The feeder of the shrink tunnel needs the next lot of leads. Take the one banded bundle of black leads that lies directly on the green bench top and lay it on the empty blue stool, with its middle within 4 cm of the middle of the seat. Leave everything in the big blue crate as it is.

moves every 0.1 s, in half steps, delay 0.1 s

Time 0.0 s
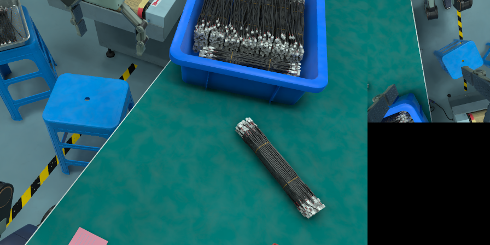C558 R465631384500600500407500536138e397548330

hold
R524506486498494497500
R561516465492486491500
R585524451488482489500
R588526449487480487500
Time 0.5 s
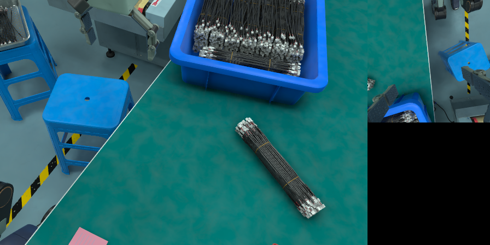C558 R476634378505600495404506528138e401550332

R587526447487480487500
R585524451488480486500
R587526450488478486500
R588524449487478484500
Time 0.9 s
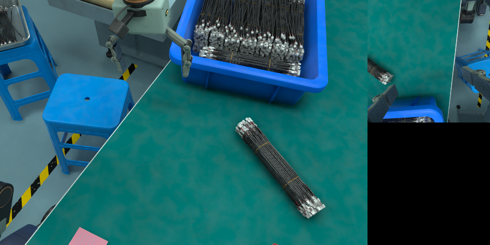C558 R495639367515598487402517511138e409554333

R588524449486480485500
R590524451487480487500
R587524450488480486500
R588524449487480484500
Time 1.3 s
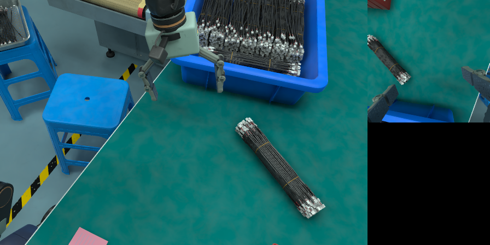C558 R515645356527595481404526494138e417560333

R585522451487480484500
R585524451488480486500
R588522452488480486500
R588524452488478486500
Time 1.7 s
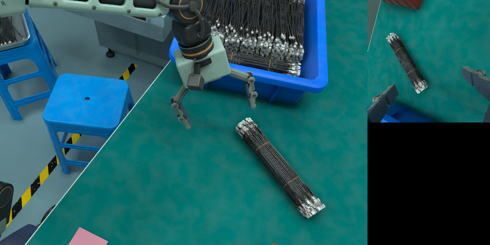C558 R534650345539589478409534476138e426567332

R586524453488478486500
R587524450488480486500
R580522457488482486500
R563516465492484488500
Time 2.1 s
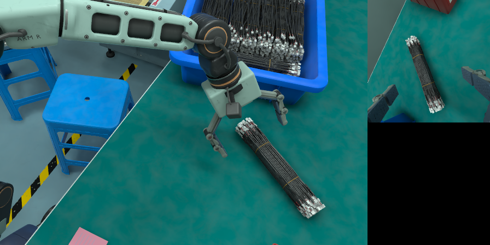C558 R552656335550584477417538460138e435576329

R541508478494490492500
R516504492
hold
hold
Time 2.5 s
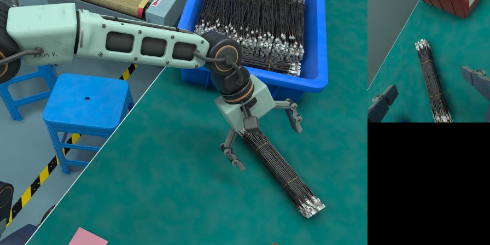C558 R558657332554581477420540455138e437578327

R504504502502500499475
R517532508502498499500
R530564513500496500460
R537580516499494498460
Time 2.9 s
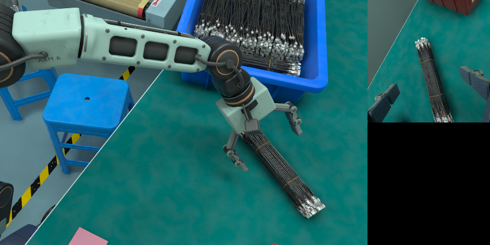C558 R561664334554581479421541454122e440584328

R534576516499494498460
R528560510501498497460
R522550507502500499464
R515532505
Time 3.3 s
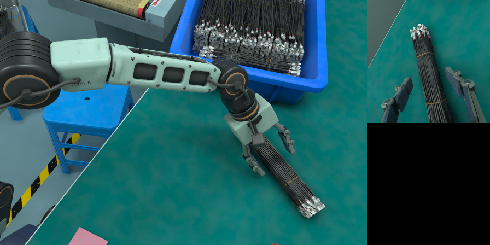C558 R567678336555581480422541453064e446597329

R509520503
hold
hold
R502504503500498500475
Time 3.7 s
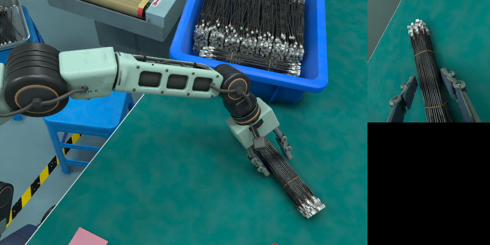C558 R568680336555581479422541453058e447600329

hold
hold
hold
hold
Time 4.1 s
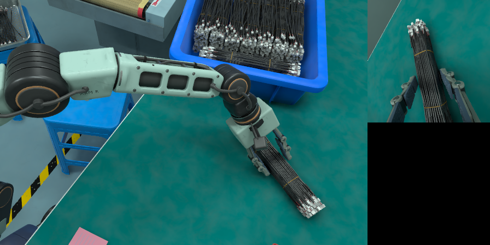C558 R568680336555581479422540452055e448601329

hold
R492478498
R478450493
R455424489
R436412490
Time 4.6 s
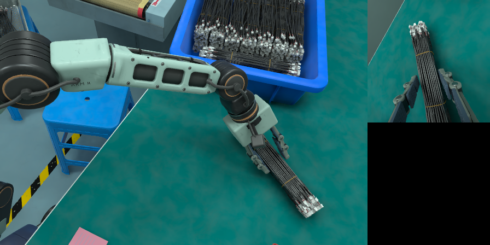C558 R563672335555581480422541452047e443588328

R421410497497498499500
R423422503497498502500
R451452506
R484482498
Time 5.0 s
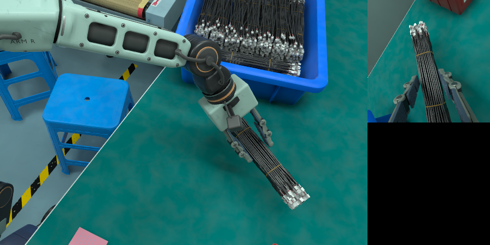C558 R548657335555581480423540450045e430570328

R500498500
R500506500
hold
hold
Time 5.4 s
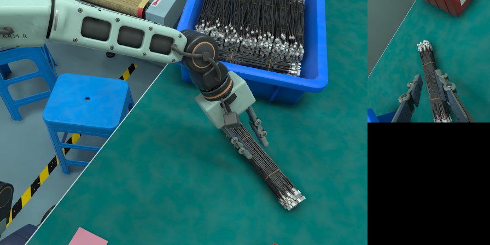C558 R548657335555581480423540450033e430570328

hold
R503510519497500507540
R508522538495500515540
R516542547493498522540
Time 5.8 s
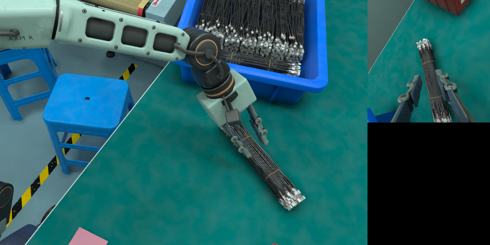C558 R549659339550584478421534450046e433574330

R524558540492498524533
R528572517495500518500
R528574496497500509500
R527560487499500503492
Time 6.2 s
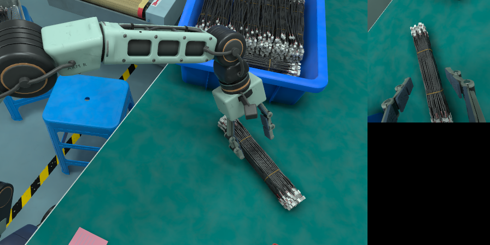C558 R554674343538589474417520448079e445598333

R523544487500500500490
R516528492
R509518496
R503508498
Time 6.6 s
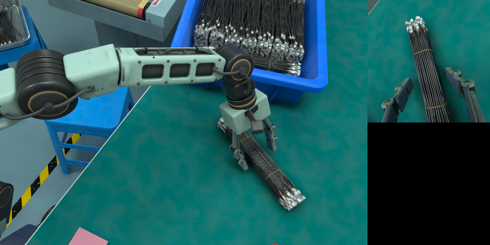C558 R558681341538589474417520448076e448607332

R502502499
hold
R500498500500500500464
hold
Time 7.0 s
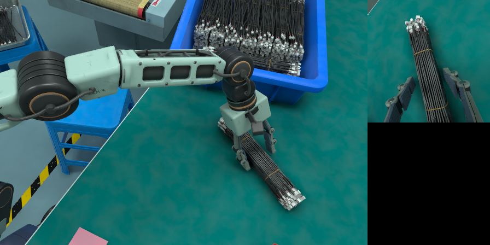C558 R558681341538589474417520448063e449607332

R500500500
hold
hold
hold
R489476498
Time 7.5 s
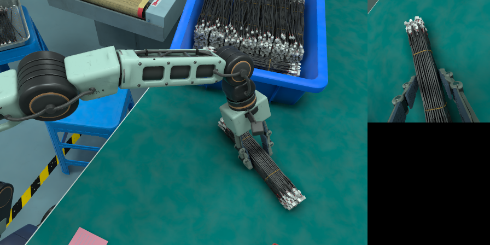C558 R558681341537589474417520448051e449608332

R471452493
R442434488502498499500
R419432489500496500500
R400434497498494501500
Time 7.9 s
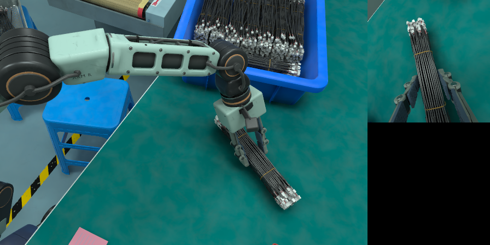C558 R549673339538589475418520447045e439583331

R393446506497490502500
R393460513495488503500
R401468517494488506500
R439480514
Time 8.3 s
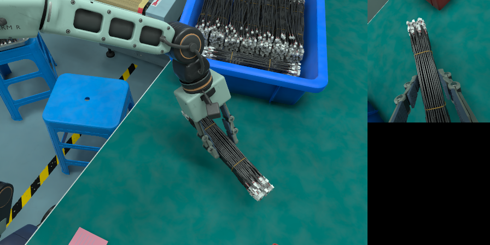C558 R526662340540589476422518440045e421562330

R479490504499498503500
hold
hold
hold
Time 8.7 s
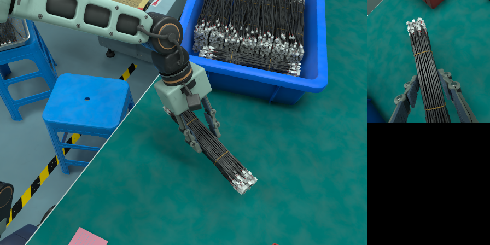C558 R521661341538589476423516438045e420561329

hold
hold
R501494502
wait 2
R497496499499500498500
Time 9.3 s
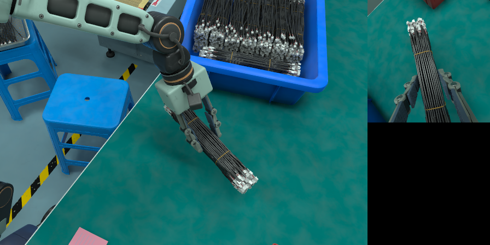C558 R522661341538589476423516438045e420561329

hold
R484496501
R457496504
R427496512500498500500
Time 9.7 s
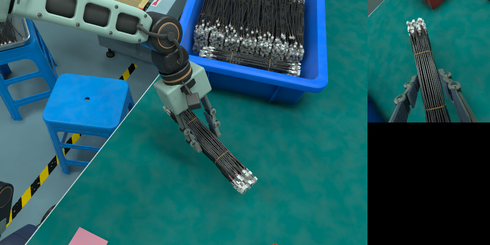C558 R519661341539589476423516438045e417558329

R404496522498496501500
R396496530498496504500
R394494539498496504500
R397496544498494504500
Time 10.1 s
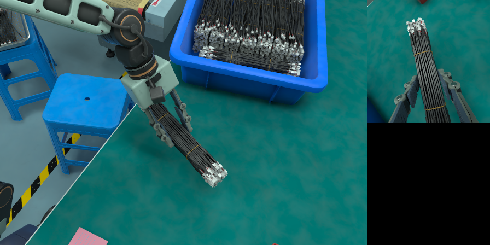C558 R499661347539589476425516436045e403550330

R399496550497494502500
R404494554498494504500
R404496558498492504500
R406496562498492504500
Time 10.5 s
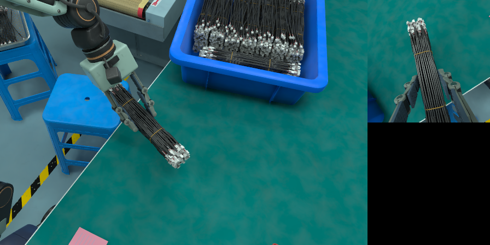C558 R477660357539589477428513432045e392546330

R409498565496492505500
R409500569496492505500
R415502571497492502500
R418506576498492504500
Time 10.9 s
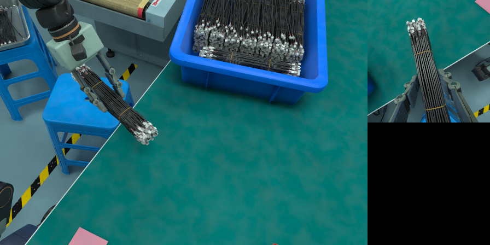C558 R457661371538589476432510427045e386545333

R421512576498492504500
R425520578498492504500
R429526581497492502500
R434534585498490504500
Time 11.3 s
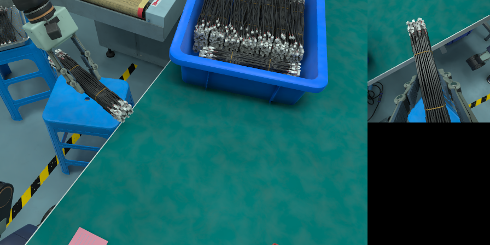C558 R440665388538590477436507423045e385549343

R441542582499490503500
R449552579499492503500
R455562577498492501500
R462570573499492503500
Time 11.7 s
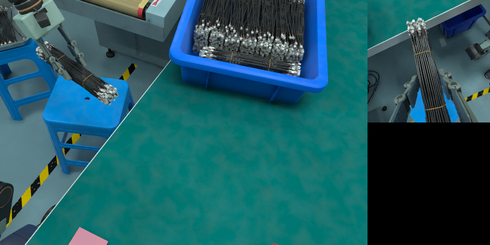C558 R427675406537590477441504419045e385558358

R466576568499492503500
R472582564499494503500
R475586560498494501500
R479588555498494501500
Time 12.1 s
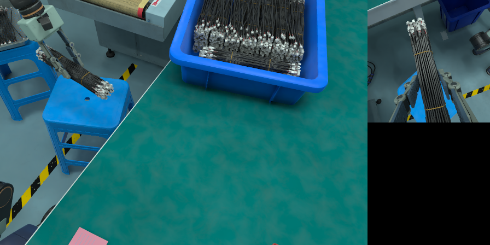C558 R420694420537590477445501417045e385574373

R484590551501494502500
R485594550501496502500
R486592545
R485596543
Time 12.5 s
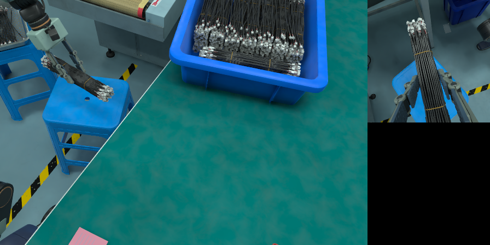C558 R416715432536590477447499415045e384594385

R489598541502498499500
R491598537
R490600533
R492590524
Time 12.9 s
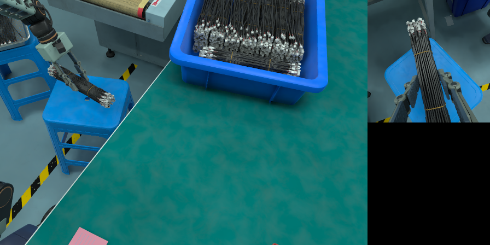C558 R413737440537590477448499415045e382617392

R495578515
R498556508
R501536504
R499522503
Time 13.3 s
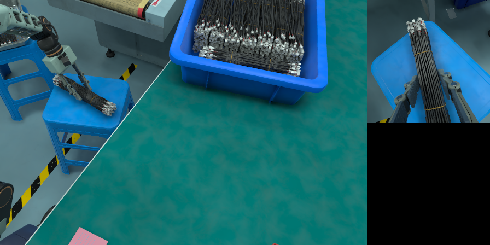C558 R412754443537590477448500415045e381633393

R500512500
R499512498
hold
hold
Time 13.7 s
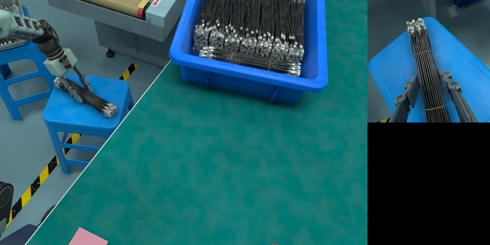C558 R412755443537590478448501415045e381634393

R500498500500500500500
hold
hold
hold
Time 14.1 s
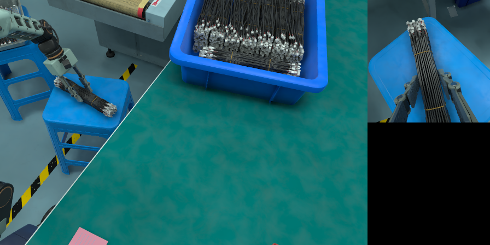C558 R412755443537590478448501415045e381633393

R500496500
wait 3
R500500500500500500520
hold
hold
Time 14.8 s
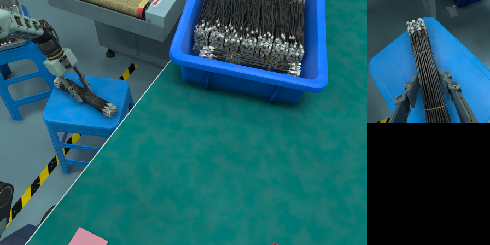C558 R412755443537590478448501415053e381633393

hold
hold
hold
R500496500500500500529
R500478500499500503500
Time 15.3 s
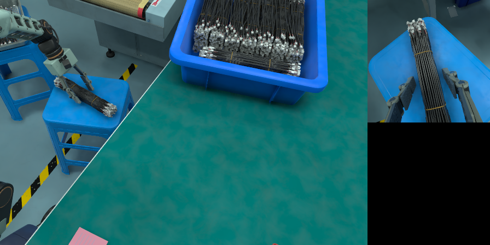C558 R412755443537590478448501415066e381633393

R502456499499500503540
R502426499500500500540
R500404500500500500540
R500392500500500500540
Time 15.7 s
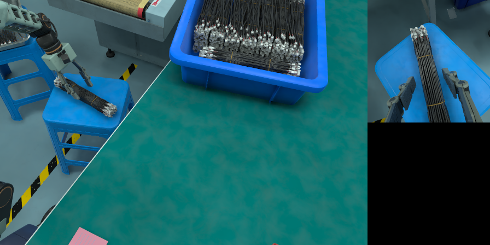C558 R412743443537590478448501414070e382618392

R502398499498500501540
R500414500498500501540
R502434499497500499536
R502466499
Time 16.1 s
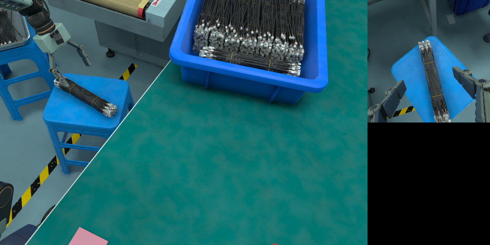C558 R413722443536591479449500414123e382603389

hold
R500502500500502500500
R500500500
hold
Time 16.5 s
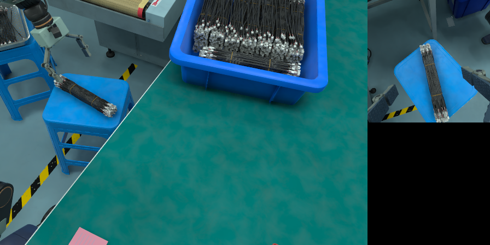C558 R413720443536590478448500415138e382602389

R500500500
hold
hold
hold
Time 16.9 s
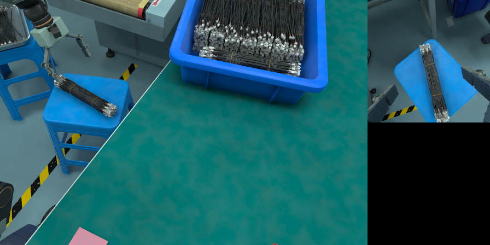C558 R413720443536590478448500415138e382602389

hold
hold
hold
hold
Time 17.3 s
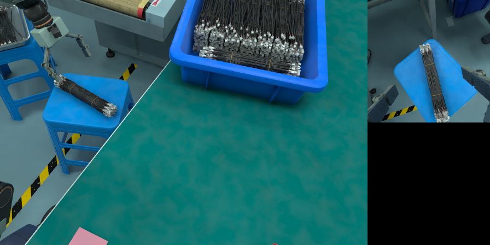C558 R413720443536590478448500415138e382602389

done
